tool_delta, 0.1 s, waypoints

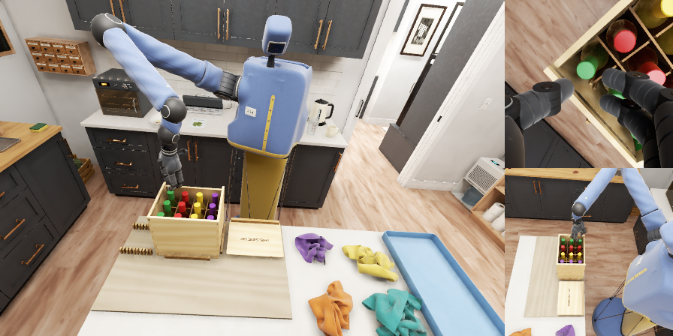R -303 691 784, -12 99 11, 70 17 -69, 28, tips 0 -28 177, 15 23 178, -15 23 179. Base. Camera 1016, 5 59 80, 100 -9 0

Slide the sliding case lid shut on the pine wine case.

R500497485491501500498t500503500i500501500m500501500 B500501500
